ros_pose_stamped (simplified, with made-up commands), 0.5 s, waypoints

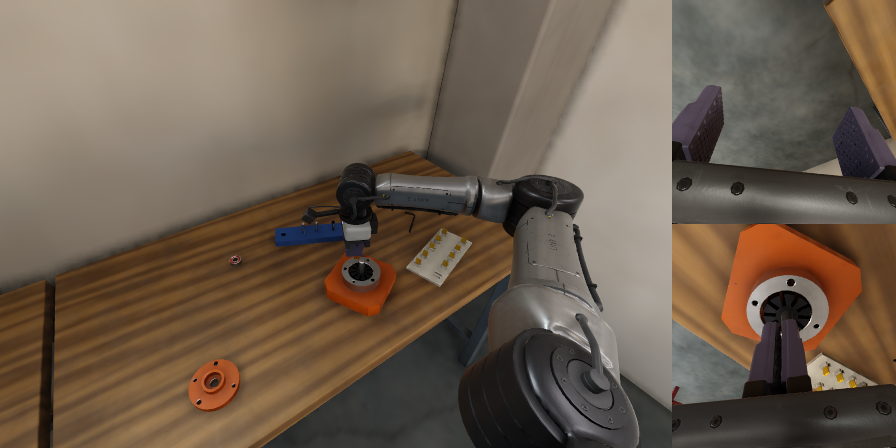R 279 -601 996, 0 0 -100, 36 -93 0, 3. L 518 82 1159, 0 0 -100, 0 -100 0, 94. Base. Head -75 40. Camera 182 -82 1517, 20 -74 -65, -97 -26 0
right_pose: {position: {x: 0.2792, y: -0.6007, z: 0.9955}, orientation: {x: 0.984, y: 0.181, z: -0.002, w: 0.000}}
right_gripper: {position: 0.0027}
left_pose: {position: {x: 0.5176, y: 0.0821, z: 1.1586}, orientation: {x: -1.000, y: 0.000, z: 0.000, w: 0.000}}
left_gripper: {position: 0.0940}
base: {forward: 0.0000, left: 0.0000, turn_left: 0.000}
head: {pan: -1.308, tilt: 0.702}

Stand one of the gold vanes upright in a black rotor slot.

right_pose: {position: {x: 0.2860, y: -0.5976, z: 0.9783}, orientation: {x: 0.981, y: 0.194, z: 0.001, w: 0.000}}
right_gripper: {position: 0.0000}
left_pose: {position: {x: 0.5171, y: 0.0820, z: 1.1582}, orientation: {x: -1.000, y: 0.000, z: 0.000, w: 0.000}}
